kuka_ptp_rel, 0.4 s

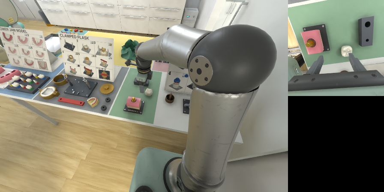R joints -32 17 3 105 -1 58 128, 432 265 123, 0 0 -100, 100 -6 0, 72. Torso joints 452. Camera 5 166 605, 59 13 -80, 22 -98 0

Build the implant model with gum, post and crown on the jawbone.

PTP_REL {A1 3.20, A2 5.90, A3 -1.91, A4 -1.43, A5 0.72, A6 -4.59, A7 -2.84}
